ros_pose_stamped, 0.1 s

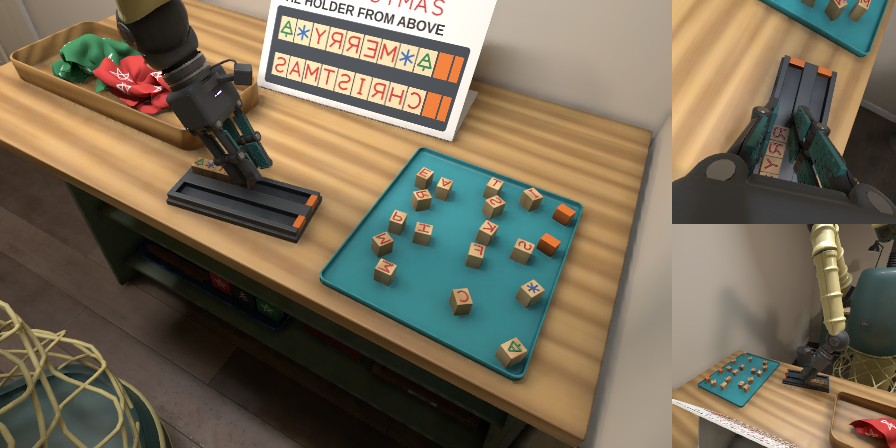R 591 -54 57, 28 -39 -88, -81 -59 1, 23. Base. Camera 395 -594 523, 38 57 -73, 84 -54 1
pose: {position: {x: 0.5911, y: -0.0539, z: 0.0568}, orientation: {x: 0.864, y: -0.438, z: 0.219, w: 0.116}}
gripper: {position: 0.0229}
base: {forward: 0.0000, left: 0.0000, turn_left: 0.000}

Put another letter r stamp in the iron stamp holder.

pose: {position: {x: 0.5904, y: -0.0535, z: 0.0536}, orientation: {x: 0.864, y: -0.438, z: 0.219, w: 0.115}}
gripper: {position: 0.0172}
base: {forward: 0.0001, left: 0.0000, turn_left: 0.000}
